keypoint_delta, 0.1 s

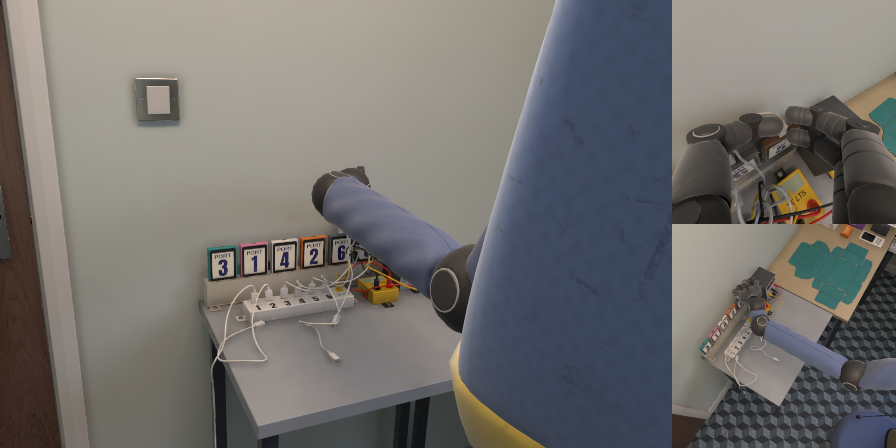R 98 433 1361, 21 52 83, 98 -6 -21, 2, tips 0 -13 157, 15 11 159, -15 14 161. Base. Camera 602, 1 31 95, 100 -4 0

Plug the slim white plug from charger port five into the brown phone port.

R500502499482502504518499496t500488503i500509501m500506499 B500500500
